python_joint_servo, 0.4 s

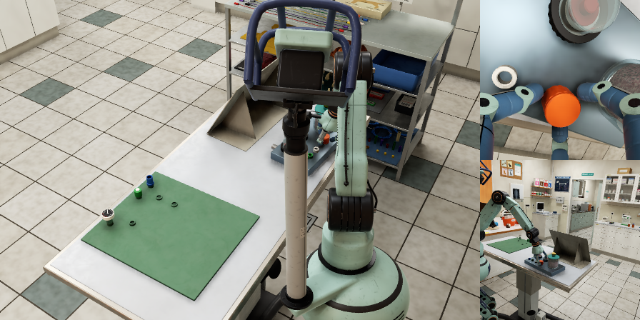R joints 36 24 109 28 29 6, 440 -283 62, 30 -3 -95, 40 -90 15, 40, tips 0 -28 147, 24 14 146, -25 14 146. Torso joints 282. Base. Camera -721 733 1225, 67 -37 -64, -49 -87 0
arm.servo_j([0.631, 0.422, 1.898, 0.487, 0.498, 0.111])
arm.gripper.move(0.040)
arm.move_thumb(0.000, -0.028, 0.147)
arm.move_index(0.024, 0.014, 0.146)
arm.move_middle(-0.025, 0.014, 0.146)
torso.move(0.282)
base.move(0.000, 0.000, 0.000)

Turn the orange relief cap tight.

arm.servo_j([0.702, 0.532, 1.699, 0.532, 0.842, -0.746])
arm.move_thumb(0.000, -0.027, 0.147)
arm.move_index(0.024, 0.015, 0.146)
